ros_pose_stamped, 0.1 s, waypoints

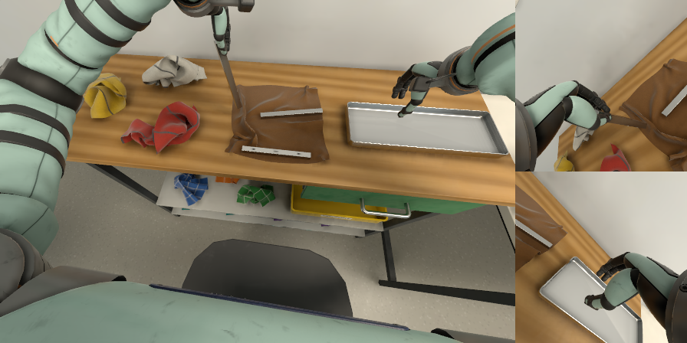R 500 -240 984, 0 0 -100, 100 0 0, 40, tips 12 14 104, 18 66 105, 3 66 105. L 533 139 1057, 1 0 -100, -100 -8 -1, 2, tips 14 -33 103, 18 -45 104, 3 -51 105. Base. Head 8 55. Camera 146 10 1313, 43 8 -90, 14 -99 -2
right_pose: {position: {x: 0.5005, y: -0.2397, z: 0.9840}, orientation: {x: -0.708, y: -0.707, z: 0.000, w: 0.000}}
right_gripper: {position: 0.0395}
right_thumb: {thumb_x: 0.0124, thumb_y: 0.0135, thumb_z: 0.1043}
right_index: {index_x: 0.0181, index_y: 0.0656, index_z: 0.1053}
right_middle: {middle_x: 0.0034, middle_y: 0.0657, middle_z: 0.1051}
left_pose: {position: {x: 0.5328, y: 0.1393, z: 1.0569}, orientation: {x: -0.736, y: 0.676, z: -0.003, w: 0.001}}
left_gripper: {position: 0.0018}
left_thumb: {thumb_x: 0.0140, thumb_y: -0.0334, thumb_z: 0.1032}
left_index: {index_x: 0.0180, index_y: -0.0449, index_z: 0.1043}
left_middle: {middle_x: 0.0030, middle_y: -0.0507, middle_z: 0.1054}
base: {forward: 0.0000, left: 0.0000, turn_left: 0.000}
head: {pan: 0.141, tilt: 0.960}

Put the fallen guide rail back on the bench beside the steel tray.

right_pose: {position: {x: 0.4999, y: -0.2403, z: 0.9841}, orientation: {x: -0.709, y: -0.706, z: 0.001, w: -0.001}}
right_thumb: {thumb_x: 0.0125, thumb_y: 0.0139, thumb_z: 0.1043}
right_index: {index_x: 0.0181, index_y: 0.0650, index_z: 0.1052}
right_middle: {middle_x: 0.0034, middle_y: 0.0652, middle_z: 0.1050}
left_pose: {position: {x: 0.5292, y: 0.1939, z: 1.0639}, orientation: {x: -0.740, y: 0.672, z: -0.001, w: 0.001}}
left_gripper: {position: 0.0000}
left_thumb: {thumb_x: 0.0113, thumb_y: -0.0415, thumb_z: 0.1002}
left_index: {index_x: 0.0179, index_y: -0.0435, index_z: 0.1036}
left_middle: {middle_x: 0.0037, middle_y: -0.0433, middle_z: 0.1023}
base: {forward: 0.0002, left: 0.0000, turn_left: 0.000}
head: {pan: 0.139, tilt: 0.960}
